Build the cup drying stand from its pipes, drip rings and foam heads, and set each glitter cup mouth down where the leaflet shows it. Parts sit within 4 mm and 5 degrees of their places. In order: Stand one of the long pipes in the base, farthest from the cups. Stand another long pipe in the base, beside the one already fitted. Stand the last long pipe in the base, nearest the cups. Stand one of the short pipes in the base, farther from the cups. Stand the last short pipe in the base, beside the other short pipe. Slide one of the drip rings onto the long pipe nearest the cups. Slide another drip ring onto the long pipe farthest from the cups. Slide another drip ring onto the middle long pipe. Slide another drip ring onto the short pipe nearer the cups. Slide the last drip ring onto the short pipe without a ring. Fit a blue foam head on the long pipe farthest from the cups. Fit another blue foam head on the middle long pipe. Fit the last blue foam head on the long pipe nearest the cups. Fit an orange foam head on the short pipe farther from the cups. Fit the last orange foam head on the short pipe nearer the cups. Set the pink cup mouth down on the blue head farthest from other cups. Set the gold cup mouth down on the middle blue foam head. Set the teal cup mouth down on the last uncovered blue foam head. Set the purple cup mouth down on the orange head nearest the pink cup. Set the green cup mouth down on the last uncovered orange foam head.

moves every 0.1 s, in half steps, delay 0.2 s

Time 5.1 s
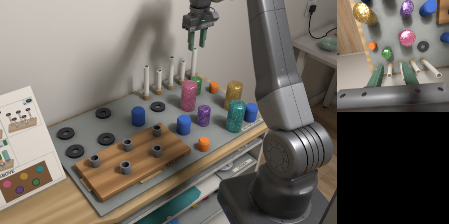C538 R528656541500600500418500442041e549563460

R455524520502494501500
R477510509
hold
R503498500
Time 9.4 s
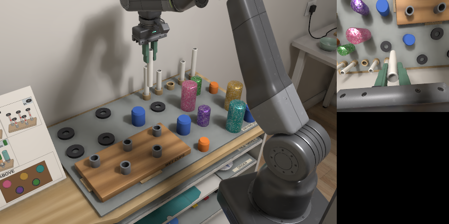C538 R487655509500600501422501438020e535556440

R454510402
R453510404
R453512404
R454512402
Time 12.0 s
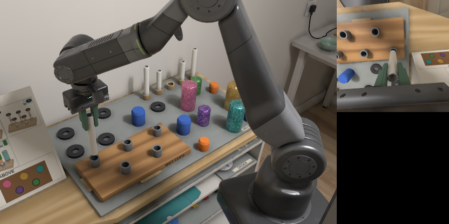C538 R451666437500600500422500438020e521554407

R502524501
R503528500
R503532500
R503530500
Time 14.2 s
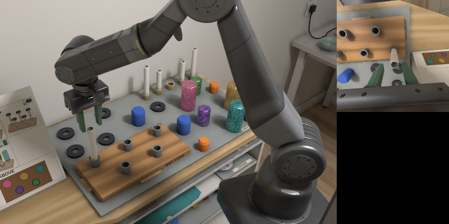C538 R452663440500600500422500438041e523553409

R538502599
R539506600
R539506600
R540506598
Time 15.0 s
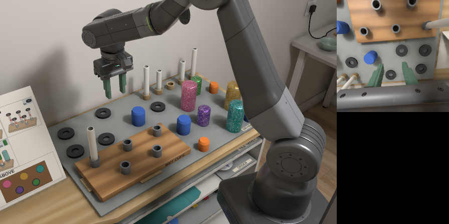C538 R466664481500600500422500438041e525557429

R540506598
R538504599
R538504599
R540504598
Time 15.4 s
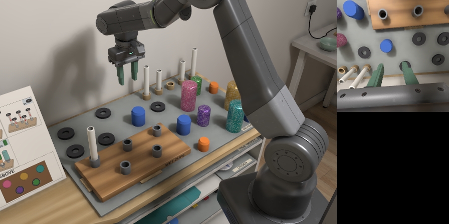C538 R474665502500600500422500438041e526562441

R540504596
R536506592
R530504580
R526502563
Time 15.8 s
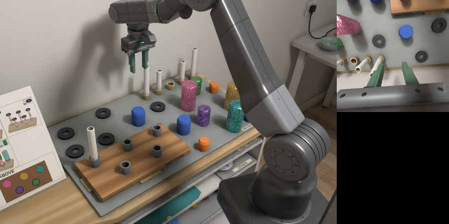C538 R482666523500600500422500438041e527570454

R518500538
R508500515
hold
hold
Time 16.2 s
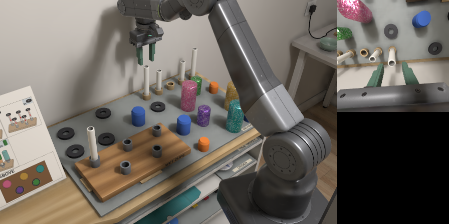C538 R486667535500600500422500438041e528574460

hold
hold
hold
R503498497
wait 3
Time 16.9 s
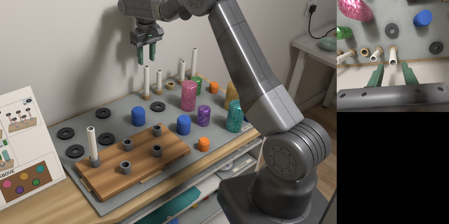C538 R486667535500600500422500438041e528574459

R501516498
R501536498
R501554498
R503560500
R503552500
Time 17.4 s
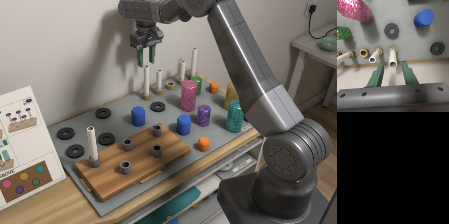C538 R486673535500600500422500438041e527577461

R503536500
R503516497
R503504497
hold
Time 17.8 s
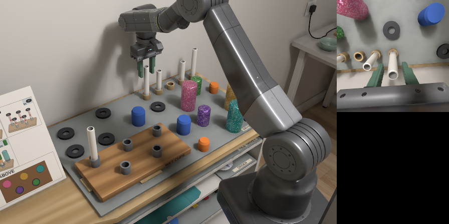C538 R486683535500600500422500438041e525580463

R501498498500500500460
hold
hold
R503498500
hold
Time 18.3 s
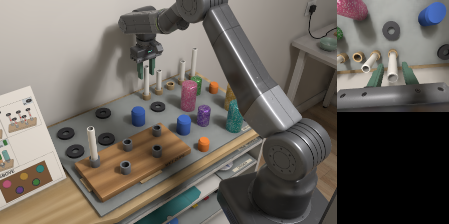C538 R486683535500600500422500438039e525580463

hold
R501494498
R501476498
R503454497
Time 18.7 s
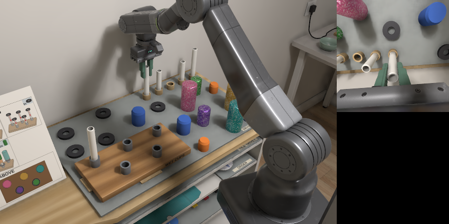C538 R486683535500600500422500438020e525580463

R501436483
R498430465
R491440435
R489456410
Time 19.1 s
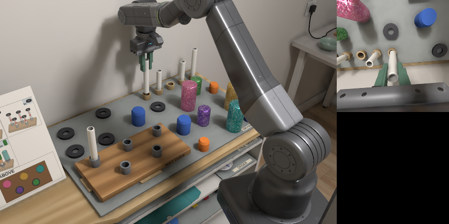C538 R486671532500600500422500438020e527573458

R486468395
R485474389
R485484386
R485492386
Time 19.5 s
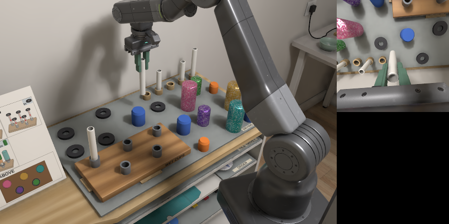C538 R482664511500600501422501438020e530561444

R485498386
R485498386
R485500386
R487502388
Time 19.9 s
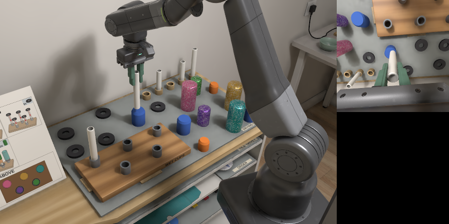C538 R479663486500600501422501438020e532553430

R487502390
R488502399
R490502419
R493502442
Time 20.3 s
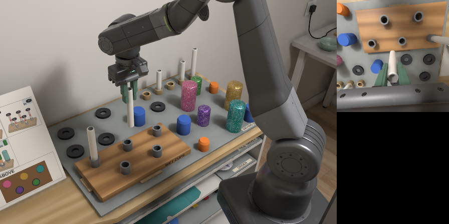C538 R475664463500600501422501438020e533549418

R499502470
hold
hold
R503498500
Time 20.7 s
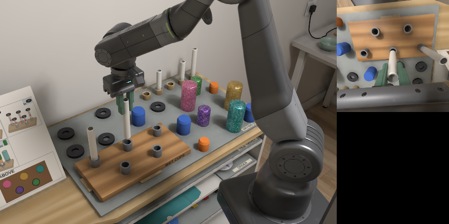C538 R474665456500600500422500438020e534548414

R501500498
R501512498
R500524500
R501526498
R503522500
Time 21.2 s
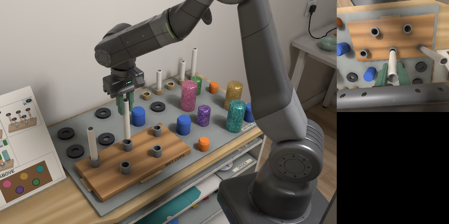C538 R474666455500600500422500438020e532549415

R503526500
R503532500
R501530498
R503522500
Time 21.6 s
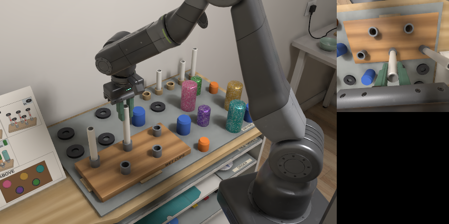C538 R474673455500600500422500438020e528551416

R503512500
hold
hold
hold
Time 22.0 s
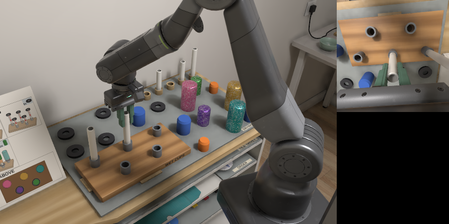C538 R474677456500600500422500438020e527552417

R501498498500500500521
hold
hold
hold
hold
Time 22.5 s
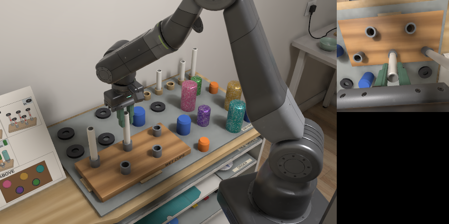C538 R474677455500600500422500438029e527552417

hold
R503488500
R503468500
R505446504
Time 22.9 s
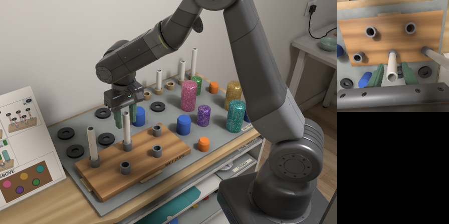C538 R474676455500600500422500438041e527552417

R506432508
R515438523
R525458544
R539480569
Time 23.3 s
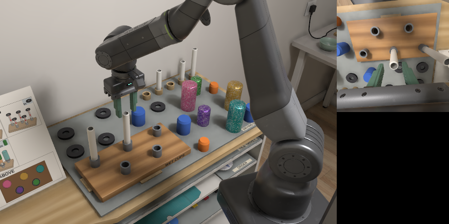C538 R475664458500600500422500438041e534548415

R545494587
R551502595
R553504599
R553504599
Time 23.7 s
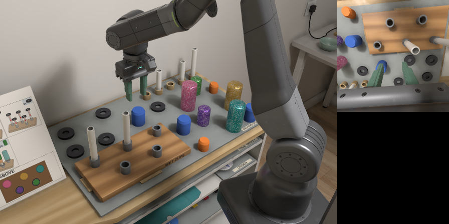C538 R484662475500600500422500438041e537548423

R555504597
R553504596
R553504596
R553504596
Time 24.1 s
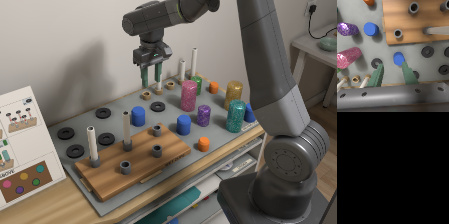C538 R495663496500600500422500438041e539551434

R553504596
R553504596
R553502596
R553502596
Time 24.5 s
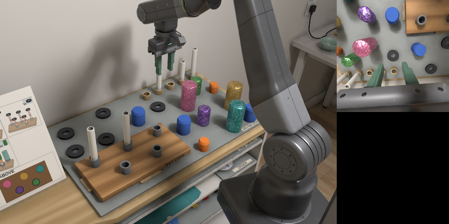C538 R506664517500600500422500438041e541557447

R553504596
R553506596
R553504596
R552504597
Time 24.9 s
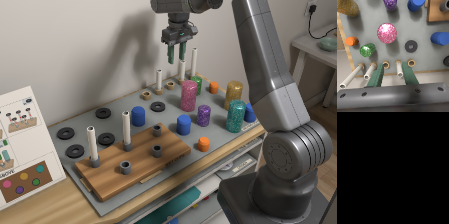C538 R517665538500600500422500438041e544565460

R552504597
R550504593
R548504589
R544504578
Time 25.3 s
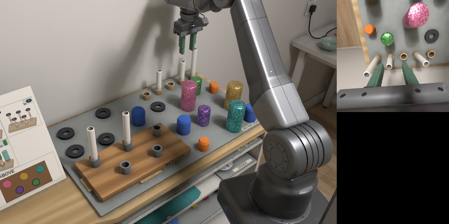C538 R528666560500600500422500438041e547577474

R536502561
R522500536
R508498515
hold
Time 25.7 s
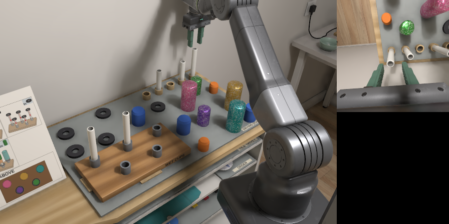C538 R535667573500600500422500438041e550588483

R500498497
hold
hold
R498516496
R498536496
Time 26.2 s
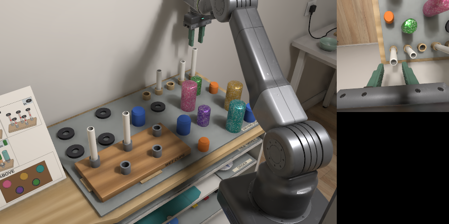C538 R535667574500600500422500438041e550589484

R498556496
R500564497
R500556497
R501536498
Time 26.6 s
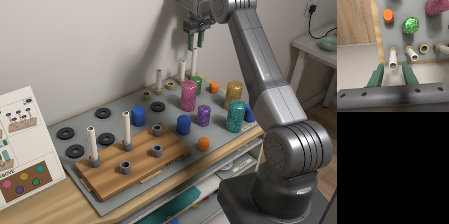C538 R535676573500600500422500438041e549592485

R503516497
hold
R500498497
R498498499500500500460
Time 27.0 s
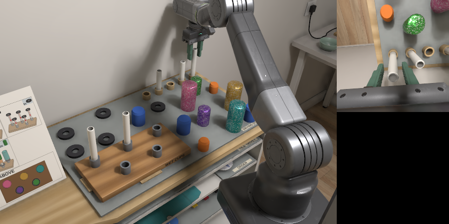C538 R535683573500600500422500438041e549594486

hold
hold
hold
hold
hold
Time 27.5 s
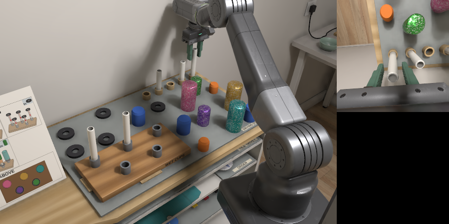C538 R535683573500600500422500438041e548594486

hold
hold
R501496498
R501478498
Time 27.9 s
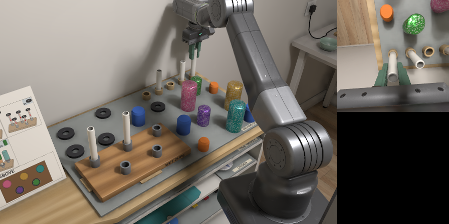C538 R535683573500600500422500438020e549594486

R501456496
R499428492
R496410486
R492400475
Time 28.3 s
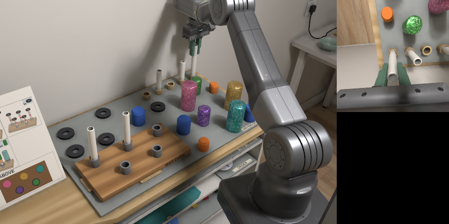C538 R535675573500600500422500438020e549590484

R488402464
R484418450
R479440438
R471466422
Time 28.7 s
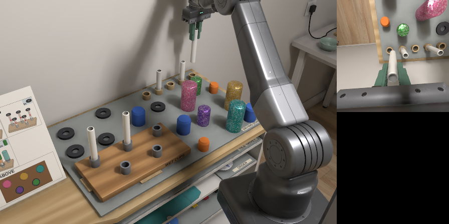C538 R532655566500600500422500438020e550578476

R466484407
R464494400
R462494398
R462496398
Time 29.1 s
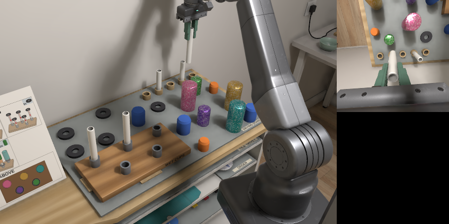C538 R525651547500600500422501438020e549564462

R463496397
R465498398
R465500398
R464508400
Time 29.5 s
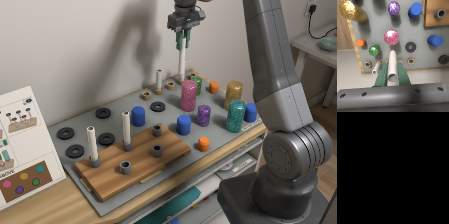C538 R517650526500600500422501438020e548554447

R464516400
R464524403
R465530404
R465532404
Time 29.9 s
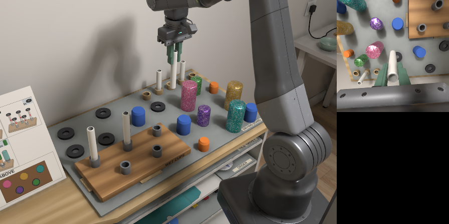C538 R509654505501600500422501438020e548548434

R467530405
R469528409
R471526416
R478522432
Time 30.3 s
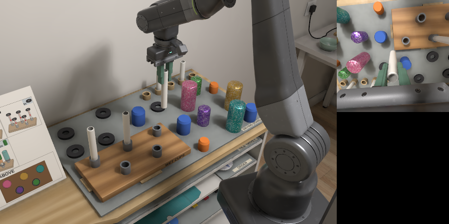C538 R501661485501600500422501438020e545546426

R486516452
R494508476
R499502492
hold
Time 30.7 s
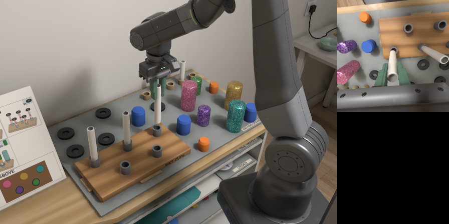C538 R497665474501600500422501438020e544545422

hold
R503512500
R503524500
R503526500
R503522500
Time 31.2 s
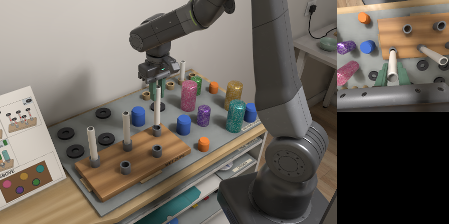C538 R497667474500600500422500438020e542546423

R503528500
R501532498
R501530498
R501524498
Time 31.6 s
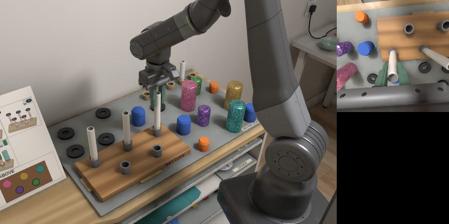C538 R497673474500600500422500438020e539548425

R503514500
hold
hold
R501500498502500501521
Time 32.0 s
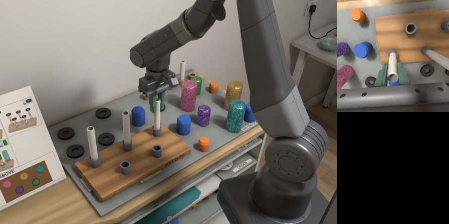C538 R497677474500600500422500438020e537550426

hold
hold
hold
R503498500
